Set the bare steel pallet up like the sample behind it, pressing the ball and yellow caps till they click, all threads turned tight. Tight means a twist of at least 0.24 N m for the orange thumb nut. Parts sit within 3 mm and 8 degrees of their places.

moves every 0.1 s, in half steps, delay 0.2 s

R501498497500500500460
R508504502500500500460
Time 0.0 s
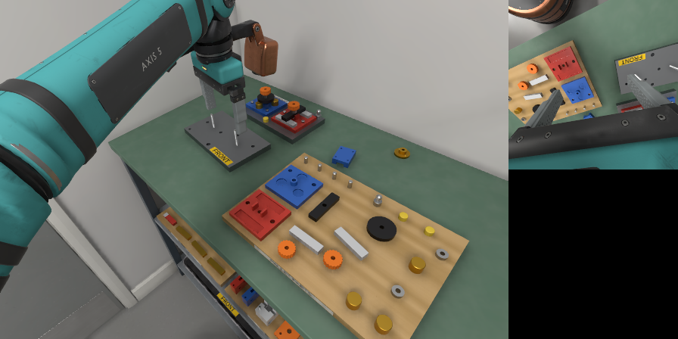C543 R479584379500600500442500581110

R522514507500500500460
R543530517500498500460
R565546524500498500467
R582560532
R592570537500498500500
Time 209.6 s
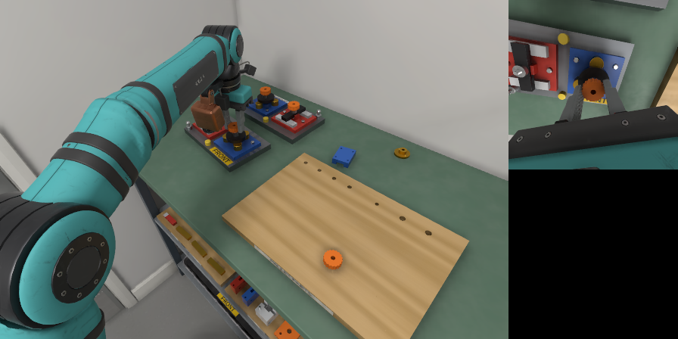C543 R477621423500600500588500452034

R501498497500636500500
R501498497500640500500
R501498497500640500500
R501498497500640500500
R501498497500640500500
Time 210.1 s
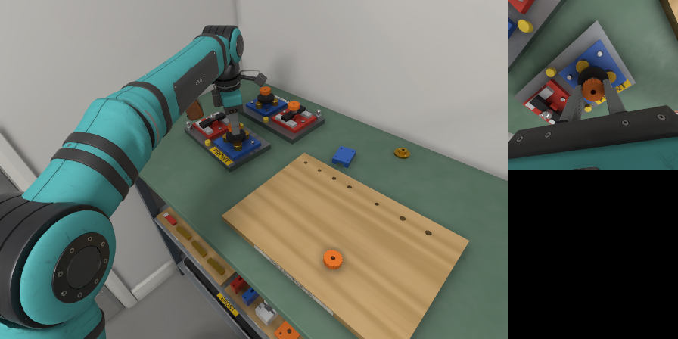C543 R477621423500600500514500401034

R501498497500640500500
R501498497500640500500
R501498497500640500500
R501498497500640500500
R501498497500640500500
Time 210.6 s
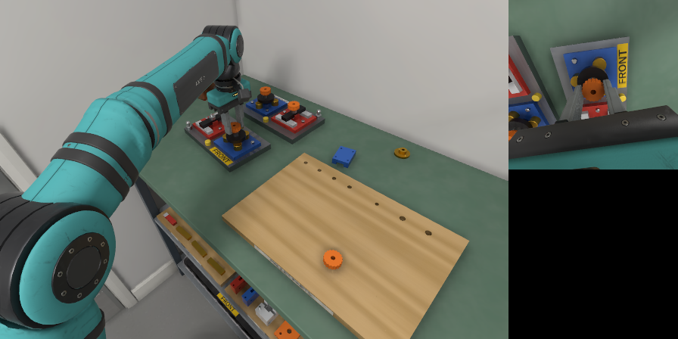C543 R477621423500600500415500447034

R501498497500640500500
R501498497500640500500
R501498497500640500500
R501498497500640500500
R501498497500638500500
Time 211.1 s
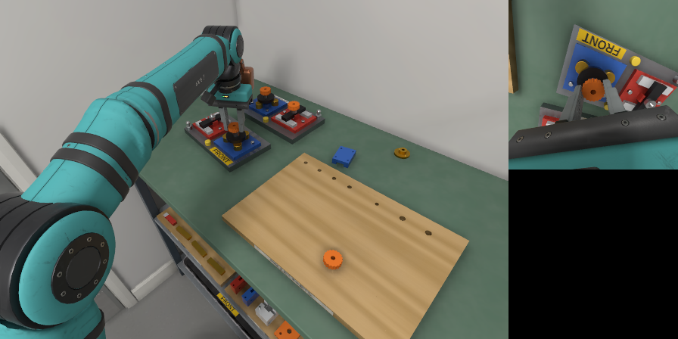C543 R477621423500600500412500547034

R501498497500638500500
R501498497500638500500
R501498497500640500500
R501498497500640500500
R501498497500640500500
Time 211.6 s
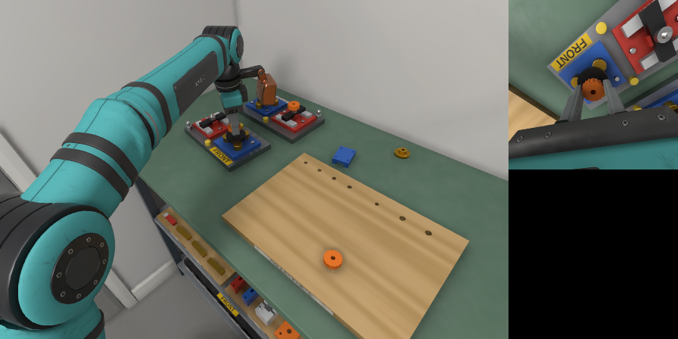C543 R477621423500600500486500599034

R501498497500640500500
R501498497498640501500
R501498497498638501500
R501498497498638501500
R501498497498632501510
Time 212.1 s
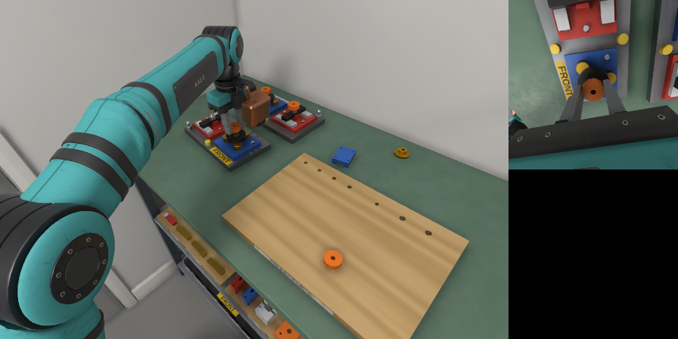C543 R477621423500600500585500553034

R501498497500594500500
hold
R499496496
hold
hold
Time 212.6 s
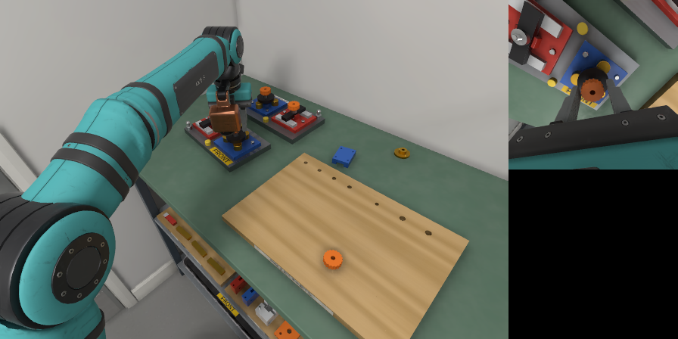C543 R477621423500600500600500494044

hold
R499496498500454500500
R499496498500408500500
R499496498500372500500
R501498497500362500500
R501498497500360500500
